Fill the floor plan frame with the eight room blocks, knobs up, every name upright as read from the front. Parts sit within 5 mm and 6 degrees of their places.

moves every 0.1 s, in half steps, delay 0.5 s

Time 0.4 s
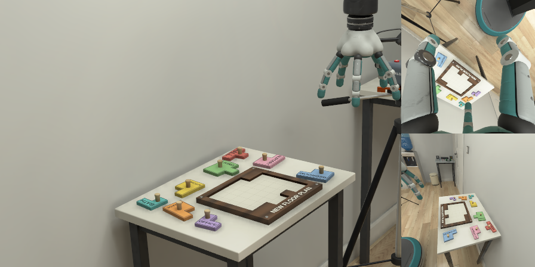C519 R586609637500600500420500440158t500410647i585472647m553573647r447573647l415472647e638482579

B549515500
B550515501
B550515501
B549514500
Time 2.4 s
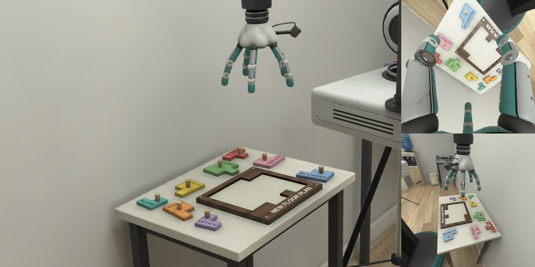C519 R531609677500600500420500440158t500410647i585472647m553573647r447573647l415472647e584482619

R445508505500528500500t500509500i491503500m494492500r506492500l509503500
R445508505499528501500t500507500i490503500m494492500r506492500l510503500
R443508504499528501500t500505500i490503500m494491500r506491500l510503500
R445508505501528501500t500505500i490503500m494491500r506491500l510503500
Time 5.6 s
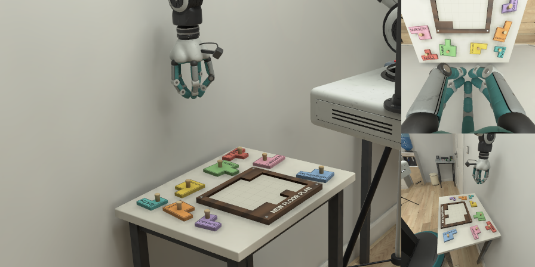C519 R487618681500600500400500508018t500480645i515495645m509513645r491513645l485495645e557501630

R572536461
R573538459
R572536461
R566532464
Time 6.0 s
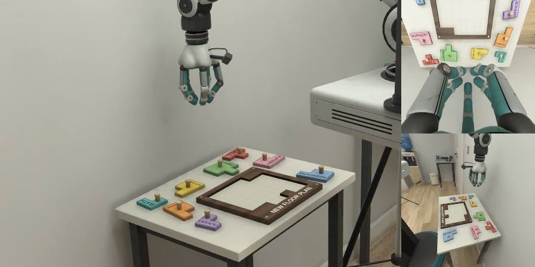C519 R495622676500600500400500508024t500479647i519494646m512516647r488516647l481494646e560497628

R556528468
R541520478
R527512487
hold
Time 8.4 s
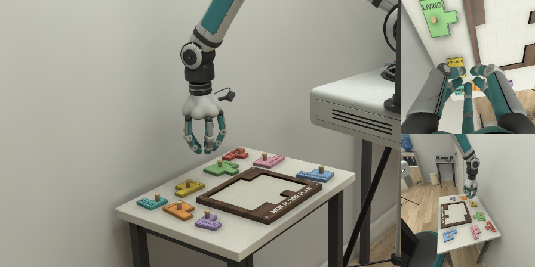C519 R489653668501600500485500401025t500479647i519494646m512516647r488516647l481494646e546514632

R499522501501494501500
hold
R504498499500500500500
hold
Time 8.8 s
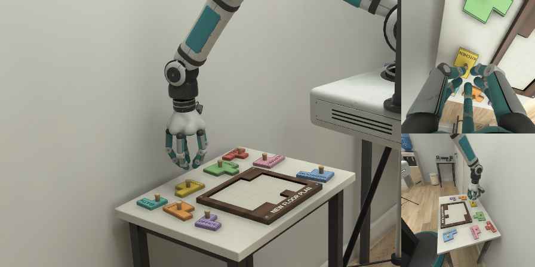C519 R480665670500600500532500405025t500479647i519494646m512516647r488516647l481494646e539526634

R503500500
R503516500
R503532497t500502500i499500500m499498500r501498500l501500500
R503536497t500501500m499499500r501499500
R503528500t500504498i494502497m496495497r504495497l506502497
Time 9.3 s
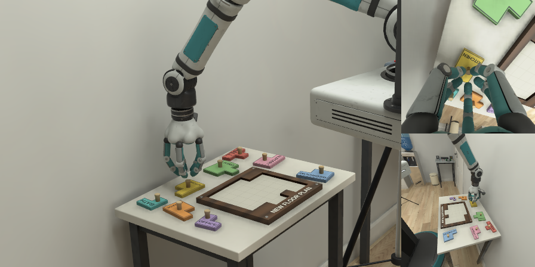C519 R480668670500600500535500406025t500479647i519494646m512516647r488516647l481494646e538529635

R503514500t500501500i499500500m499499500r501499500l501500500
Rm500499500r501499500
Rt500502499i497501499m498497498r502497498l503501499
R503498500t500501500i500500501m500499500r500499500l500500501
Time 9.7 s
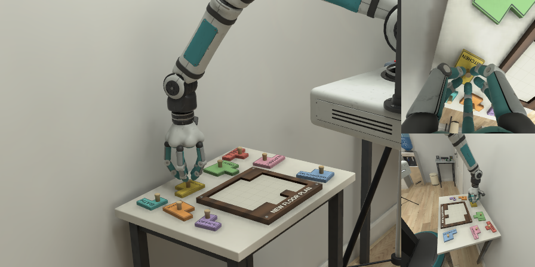C519 R480672670500600500535500406024t500480647i519494647m512516647r488516647l481494647e537532635

Rt500504501i497501501m498498501r502498501l503501501
Rt500503501i497501501l503501501
Rt500505500i495502500m497497500r503497500l505502500
Rt500506500i495502500m497496500r503496500l505502500
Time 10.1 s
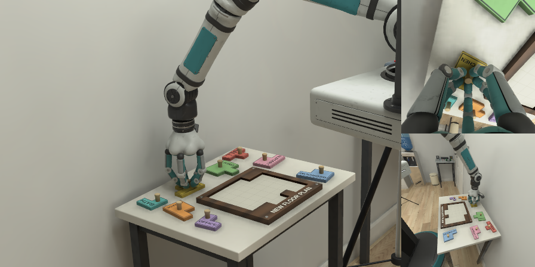C519 R480676670500600500535500406017t500482646i517494646m510513646r491513646l483494646e536535636

Rt500502500i495502500m497496500r502497500l505502500
Rt500502498i496501497m498497497r502496497l504501497
Rt500505496i492503494m495493494r505492494l508502494
Rt500507495i490503493m494492493r506492493l510503493
Ri491503495r506493495l509503495
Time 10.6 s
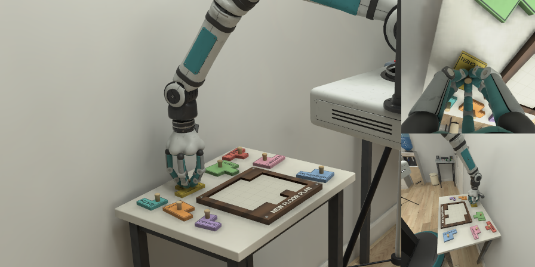C519 R480676670500600500535500406011t500487647i513496647m508511647r492511647l487496647e536535636

Rt500506497m495493495
hold
Rr505493495
R503494500
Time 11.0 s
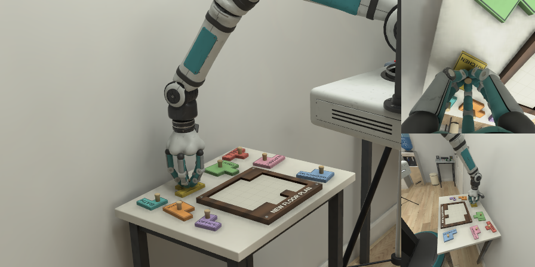C519 R480676670500600500535500406008t500488646i512496646m507510646r493509646l489496646e536535636

R503476500
R504454499500502500500
R514428488500512500500
R525414477500528500500
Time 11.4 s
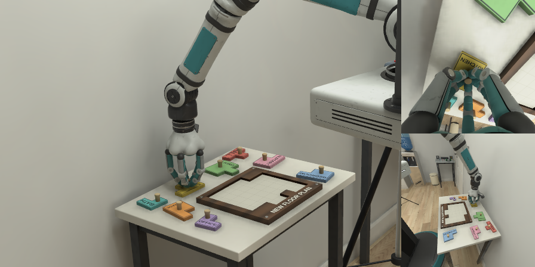C519 R480676670500600500535500406008t500488646i511496646m507509646r493510646l489496646e536535636

R543432461500550500500
R560464450500568500500
R566486444500576500500
R567496443500578500500
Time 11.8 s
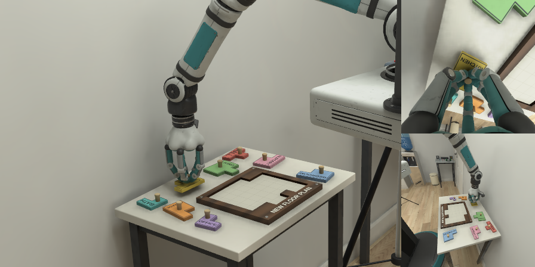C519 R480672670500600500535500406008t500488646i511496646m507509646r493510646l489496646e537531635

R569498441497578500500
R569498441497578500500
R567502443500578500500
R566510444500576500500
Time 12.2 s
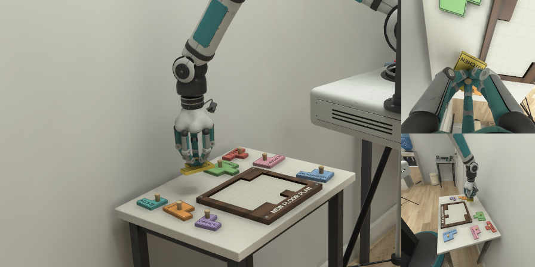C519 R490658661500600501493501400008t500488646i511496646m507509646r493510646l489496646e545513629

R557530450499566499500
R546550461499554499500
R527552478499532499500
R511542491
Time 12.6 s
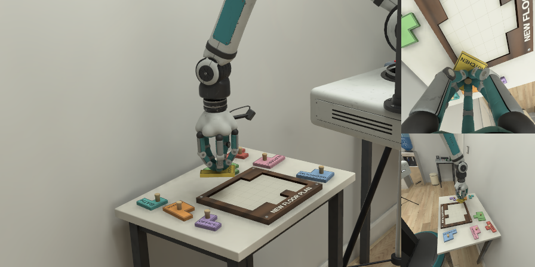C519 R503658649499600500444500417008t500488646i511496646m507509646r493510646l489496646e548506625

R503524497500502500500
R504510499
hold
hold
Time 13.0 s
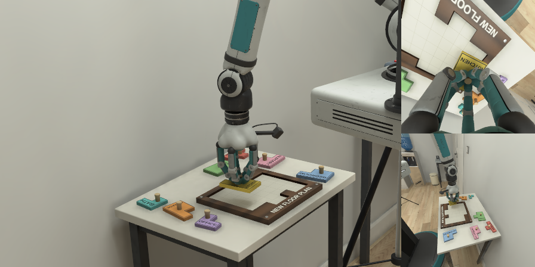C519 R515664639500600500411500454008t500488646i511496646m507509646r493510646l489496646e547506623

hold
R503504500500502500500
R503508500
R503510500501502501500
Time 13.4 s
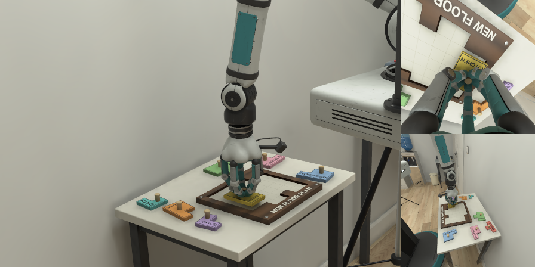C519 R516671637500600500409500459008t500488646i511496646m507509646r493510646l489496646e544511624

R503508500
R503506500
R503506500i491503495m494494496r505494496
R501506499
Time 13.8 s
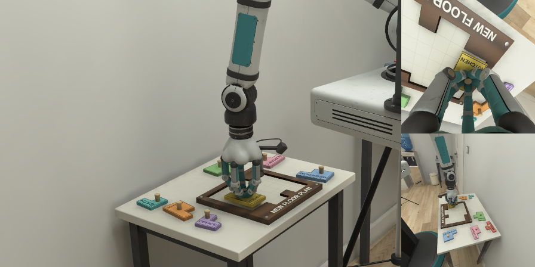C519 R516672637501600500409501459008t500488646i511496646m507509646r493510646l489496646e543511624

R501504496
hold
R504502496
hold
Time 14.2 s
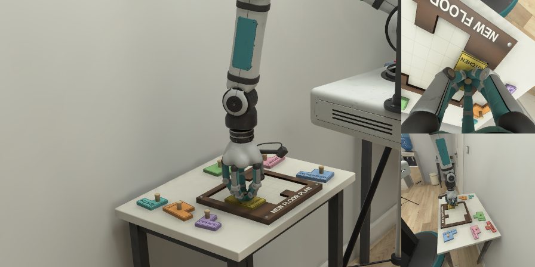C519 R516674638500600501408500460008t500488646i511496646m507510646r493510646l489496646e542513625

R503500497
hold
hold
Rt500504498i493502496m496495497r504495497l507502496
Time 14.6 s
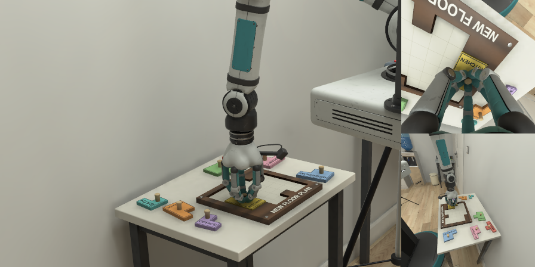C519 R516675637500600501408500460008t500488646i511496646m507510646r493510646l489496646e542514625

Rt500502499i498501499m499498499r501498499l502501499
Rt500499500i501500500m500501500r500501500l499500500
Rm500501500r500501500
Rt500499500i501500500m500501500r500501500
Rt500499500m501501500r500501500l499500500
Rt500497500i503499500m502502500r498502500l497499500
Rm502503499r497503499l496499499
Ri503499500m502503500l497499500
Rt500498500r499502500
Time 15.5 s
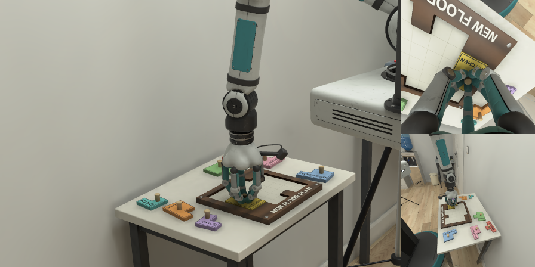C519 R516675637500600501408500460011t500486646i512496647m507511647r492511647l487496647e541514624

R503496500i502499500
R503482500
R499462499t500498500i502499500m501501500r499501500l498499500
R482444499499498501500t500497500i503499500m502502500r498502500l497499500
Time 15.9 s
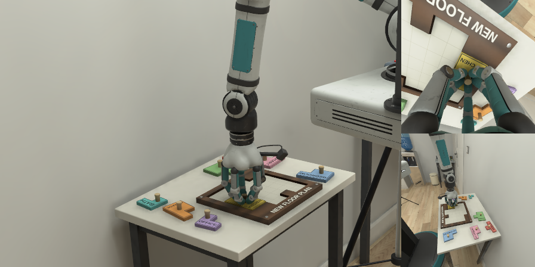C519 R516675637500600501408500460017t500484647i515495646m509513646r490513646l484495646e541514624

R458436498499494501500t500498500
R426452498499492499500
R404476498499490499500
R394492497500488500500
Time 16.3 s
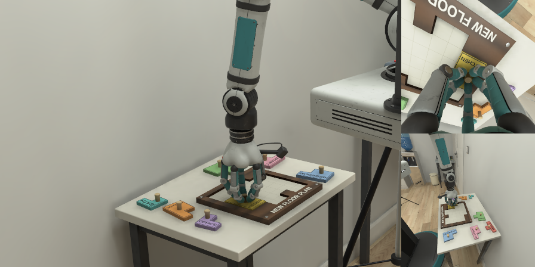C519 R516672637500600501408500460020t500482646i517494646m510514646r490515646l483495647e542513624

R394498497501488501500
R401508499500488500500
R412518498500490500500
R443528498500494503500
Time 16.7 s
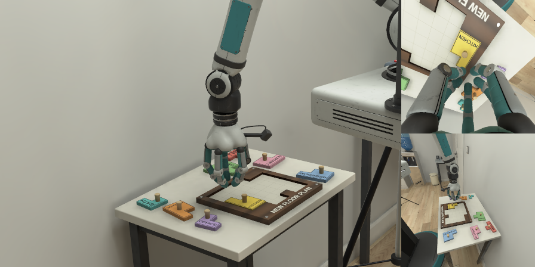C519 R504662636500600500410500456024t500480646i519493646m512516646r488516646l481494647e545507620

R473530499500496503500
R492518500
hold
hold
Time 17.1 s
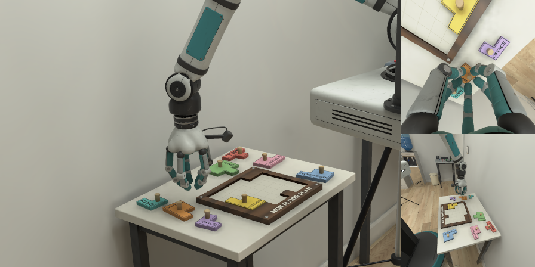C519 R481663636501600500415501448025t500480646i520493646m512516646r488517646l480494647e537515617

hold
R503516500
R503534500t500502500i499501500m499499500r501499500l502500500
R506536500t500504500i496501500m498497500r503497500l504501500
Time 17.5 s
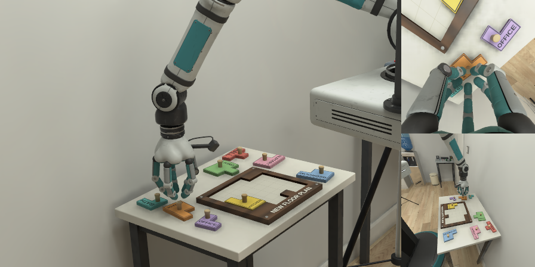C519 R474668636500600500416500446025t500480646i520493646m512516646r488517646l480494647e533523617

R503528500t500503499i495502498m497496498r503497498l505502498
R503514500t500501500i499500500m500499500r500499500l501501500
Ri500501500m501500500r499500500l501500500
Rt500503498i496501498m498497498r502497498l504501498
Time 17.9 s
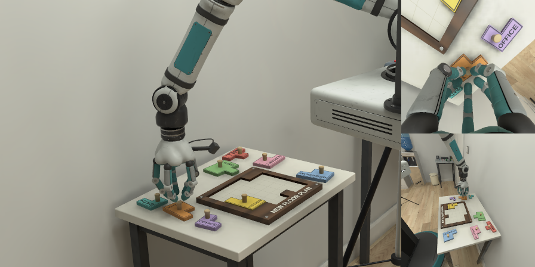C519 R474671636500600500416500446025t500480646i520493646m512516646r488517646l480494647e532524617

Rt500501501i500500501m500500501r500500501l501500501
Rt500503501i497501501m498498501r502498501l503501501
Rt500503501l503501501
Rt500505500i495501500m497497500r503497500l505502500
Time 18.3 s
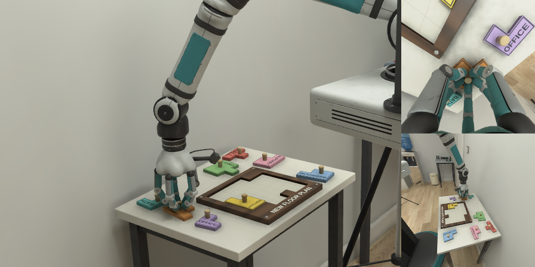C519 R475676636500600500416500446019t500483646i516495646m510514646r489514646l484495646e530529618

Rt500506500i495502500m497496500r503496500l506502500
Rt500500499i499500499m500500499r501498500l501500499
Rt500503497i495502496m497495496r503496497l506502496
Rt500507495i490503494m494491494r505492494l510503493
Rm494492495
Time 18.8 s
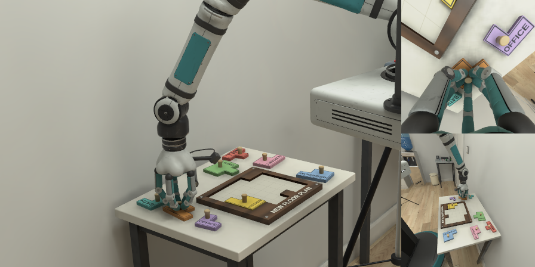C519 R475676636500600500416500446013t500486647i514496647m509512647r491512647l487496647e530529618

hold
hold
R503476500
R504452501500502500500
